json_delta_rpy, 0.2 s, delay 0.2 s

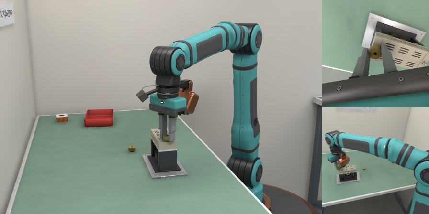R 482 458 981, 0 0 -100, 58 -82 0, 24. Camera 649 1530 1359, -13 -96 -26, -99 14 0

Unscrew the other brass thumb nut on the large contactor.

{"arm": {"position": {"x": -0.1, "y": 0.4, "z": -0.9}, "rotation": {"roll": 0.0, "pitch": 0.0, "yaw": -0.4}, "grip": 0.32}}
